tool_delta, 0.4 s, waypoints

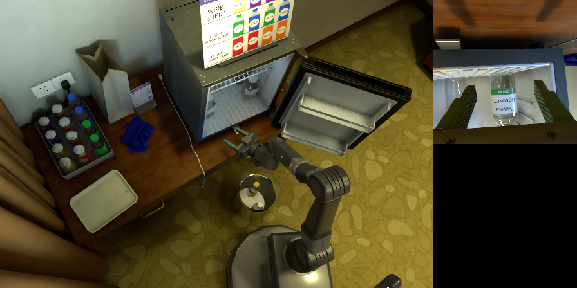R 202 1497 661, -66 40 64, -70 0 -72, 70. Base. Camera 2343, 8 92 38, 100 -9 0

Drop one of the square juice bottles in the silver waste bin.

R434492616507481502500 B500500500
